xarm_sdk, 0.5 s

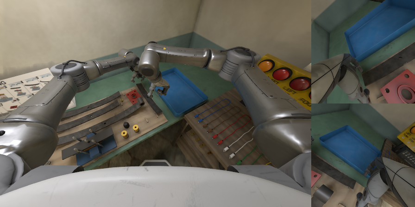R 520 -5 211, -16 25 -96, 47 -83 -29, 36, tips 13 15 126, 16 87 127, 7 47 80, -11 43 71. L 766 146 90, -16 26 -95, -54 79 30, 35, tips 14 -15 126, 16 -87 127, 7 -47 80, -11 -43 71. Base. Head 0 55. Camera 130 1 686, 57 0 -82, 0 -100 0
right.set_servo_cartesian([519.8, -4.9, 210.8, -162.8, 0.9, 29.7])
right.set_gripper_position(292)
right.move_thumb(13.5, 15.0, 126.2)
right.move_index(16.0, 86.6, 127.4)
right.move_middle(6.8, 47.1, 80.3)
right.move_ring(-10.6, 43.3, 71.1)
left.set_servo_cartesian([766.1, 145.9, 90.3, 162.5, 0.9, -146.1])
left.set_gripper_position(289)
left.move_thumb(13.6, -15.3, 125.9)
left.move_index(16.5, -86.6, 127.2)
left.move_middle(6.8, -46.9, 80.4)
left.move_ring(-10.6, -43.1, 71.3)
base.move(0.0, 0.0, 0.0)
head.move(-0.1, 54.9)

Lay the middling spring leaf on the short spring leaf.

right.set_servo_cartesian([520.5, -9.1, 138.4, -162.8, 0.8, 29.7])
right.set_gripper_position(293)
right.move_thumb(13.8, 14.9, 126.3)
right.move_index(16.2, 86.8, 127.6)
right.move_middle(6.8, 47.3, 80.8)
right.move_ring(-10.8, 43.4, 71.6)
left.set_servo_cartesian([766.2, 141.3, 72.5, 162.5, 1.0, -146.1])
left.set_gripper_position(290)
left.move_thumb(13.6, -15.2, 125.9)
left.move_index(16.5, -86.8, 127.3)
left.move_middle(7.1, -46.9, 80.8)
left.move_ring(-10.6, -43.0, 71.2)
